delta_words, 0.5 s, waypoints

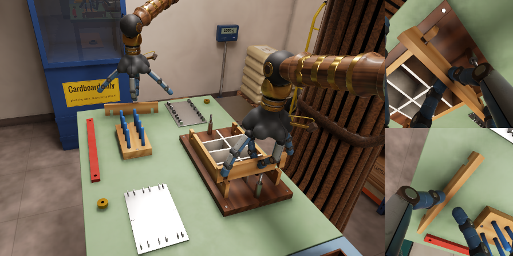R -214 535 1088, 0 100 0, 3 0 -100, 24, tips 0 -22 179, 146 0 157, 0 22 179, -146 0 157. L 216 511 642, -2 100 0, 46 1 -89, 5, tips 0 11 177, 121 0 175, 0 -13 178, -116 1 177. Base. Camera 1475, 3 53 84, 100 -5 0

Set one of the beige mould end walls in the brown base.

R left 1 down 1 away 1 tipaway 0 close 1t500501500i501500500m500500500r502500501 L down 19 tipnear 1 close 5t500472479m500540466r501500500 B500500500
